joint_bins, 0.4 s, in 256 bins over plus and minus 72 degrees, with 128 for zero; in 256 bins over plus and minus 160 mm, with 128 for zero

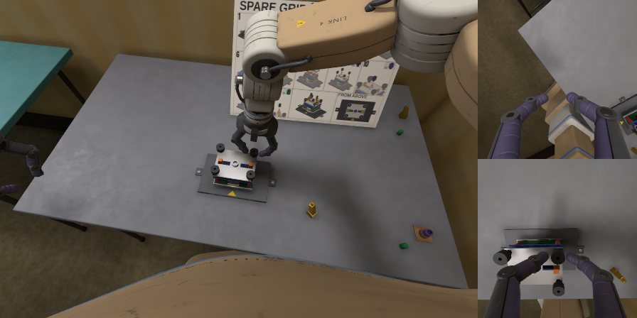R joints 96 -2 -116 77 -65 10 -82, 401 -71 110, 0 0 -100, -30 -95 0, 27, tips 0 -22 146, 0 22 147. L joints 129 63 -129 124 -77 11 -81, 308 398 218, 0 0 -100, 68 -73 0, 29, tips 0 23 146, 0 -22 146. Torso joints 520. Base. Head -5 60. Camera 87 -3 622, 50 -4 -87, -8 -100 0

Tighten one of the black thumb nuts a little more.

131 129 130 131 126 130 130 64 128 126 128 128 129 128 128 128 128 128 128 128 128 59 128 128 128 128 128 128 128 128 128 128 128 128
